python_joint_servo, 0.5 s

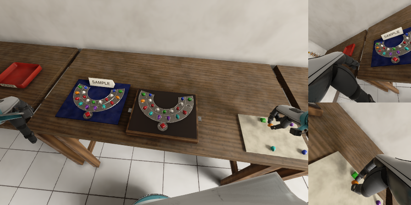R joints -29 41 36 103 53 -53 -5, 315 -562 42, 1 0 -100, 97 -22 1, 3, tips 15 33 125, 16 58 126, 7 44 72. L joints 53 70 -57 138 39 -90 81, 412 302 200, 2 1 -100, -94 -34 -2, 96, tips 15 12 123, 21 -106 124, 4 -106 125. Torso joints 365. Base. Head -12 53. Camera 122 -16 593, 59 -13 -80, -21 -98 0
right.servo_j([-0.513, 0.710, 0.632, 1.794, 0.929, -0.920, -0.091])
right.gripper.move(0.003)
right.move_thumb(0.015, 0.033, 0.125)
right.move_index(0.016, 0.058, 0.126)
right.move_middle(0.007, 0.044, 0.072)
left.servo_j([0.934, 1.216, -0.993, 2.404, 0.673, -1.576, 1.416])
left.gripper.move(0.096)
left.move_thumb(0.015, 0.012, 0.123)
left.move_index(0.021, -0.106, 0.124)
left.move_middle(0.004, -0.106, 0.125)
torso.move(0.365)
base.move(0.000, 0.000, 0.000)
head.move(-0.211, 0.925)

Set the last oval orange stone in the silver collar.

right.servo_j([-0.332, 0.600, 0.459, 2.035, 0.527, -1.158, 0.306])
right.gripper.move(0.000)
right.move_thumb(0.015, 0.035, 0.124)
right.move_index(0.016, 0.056, 0.125)
right.move_middle(0.006, 0.044, 0.073)
left.servo_j([0.932, 1.216, -0.995, 2.402, 0.670, -1.574, 1.416])
